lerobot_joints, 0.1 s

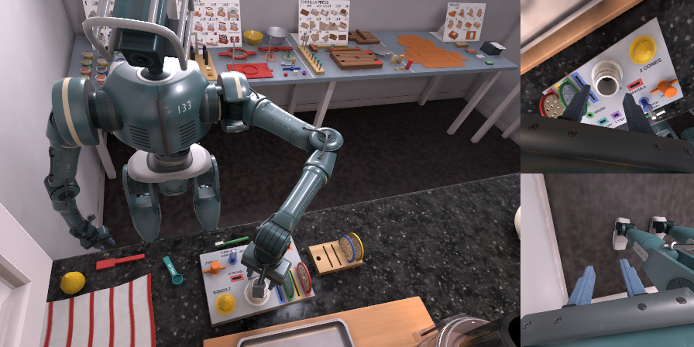R joints 2 26 -114 23 30 20 -112, 3 -334 478, -8 26 -96, -21 94 28, 40. L joints 97 38 -102 86 -84 83 4, 522 197 1044, 0 0 -100, -69 -72 0, 53. Torso joints 486. Base. Camera 801 24 1814, -62 26 -74, 27 96 12
{"right_j1.pos": 1.8, "right_j2.pos": 26.0, "right_j3.pos": -113.9, "right_j4.pos": 23.4, "right_j5.pos": 29.8, "right_j6.pos": 19.9, "right_j7.pos": -112.2, "right_grip.pos": 37, "left_j1.pos": 96.7, "left_j2.pos": 37.7, "left_j3.pos": -101.6, "left_j4.pos": 86.0, "left_j5.pos": -84.0, "left_j6.pos": 83.0, "left_j7.pos": 3.5, "left_grip.pos": 48, "t1.pos": 486.0, "forward.pos": 0.0, "left.pos": 0.0, "turn_left.pos": 0.0}

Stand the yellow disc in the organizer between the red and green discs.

{"right_j1.pos": 1.8, "right_j2.pos": 26.0, "right_j3.pos": -113.9, "right_j4.pos": 23.5, "right_j5.pos": 29.8, "right_j6.pos": 19.8, "right_j7.pos": -112.3, "right_grip.pos": 37, "left_j1.pos": 97.2, "left_j2.pos": 38.5, "left_j3.pos": -101.4, "left_j4.pos": 86.3, "left_j5.pos": -83.7, "left_j6.pos": 83.5, "left_j7.pos": 4.0, "left_grip.pos": 14, "t1.pos": 486.1, "forward.pos": 0.0, "left.pos": 0.0, "turn_left.pos": 0.0}
